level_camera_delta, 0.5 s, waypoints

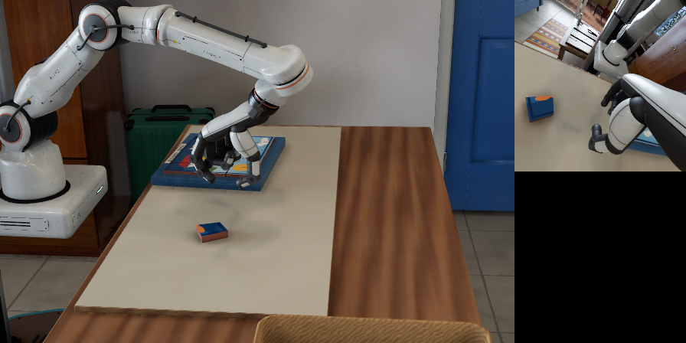R -85 630 1516, -2 100 -1, -90 -1 44, 31, tips 22 30 158, 22 103 160, 9 62 105, -14 57 94, -30 55 85. Base. Camera 697, -1 37 93, 100 3 0

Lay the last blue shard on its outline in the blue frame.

R479509400499565499501t500500500i500500499m500500500r500500500l500500500 B500500500
